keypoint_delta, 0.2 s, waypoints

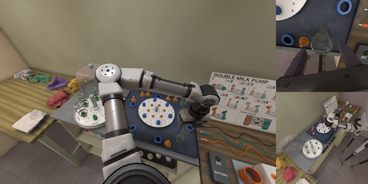R 250 481 270, 0 100 0, 100 0 5, 67. Base. Camera 626, 0 66 75, 100 0 0

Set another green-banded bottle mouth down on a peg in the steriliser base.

R502532500507501501493500499 B500500500
